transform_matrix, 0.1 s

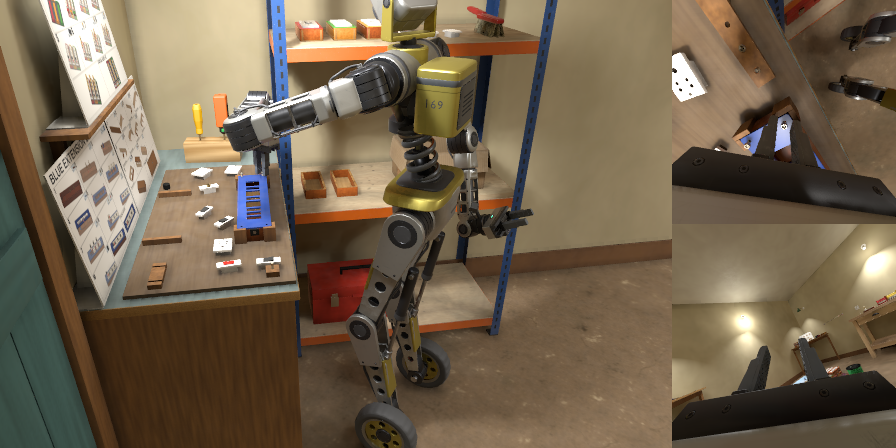R -292 -201 780, -84 22 49, 12 97 -22, 40. L 444 108 908, 1 2 -100, -99 15 -1, 19. Base. Camera -440 1300 1504, 41 -78 -47, -88 -47 -1
right matrix: 0.524 0.120 -0.843 -0.292 0.129 0.967 0.218 -0.201 0.842 -0.223 0.491 0.780; gripper: 0.040
left matrix: -0.146 -0.989 0.014 0.444 -0.989 0.146 0.018 0.108 -0.020 -0.011 -1.000 0.908; gripper: 0.019
base: 0.000 0.000 0.000

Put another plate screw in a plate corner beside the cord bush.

right matrix: 0.524 0.120 -0.843 -0.292 0.129 0.967 0.218 -0.202 0.842 -0.223 0.491 0.780
left matrix: -0.146 -0.989 0.013 0.444 -0.989 0.147 0.018 0.108 -0.020 -0.011 -1.000 0.914
base: 0.000 0.000 0.001
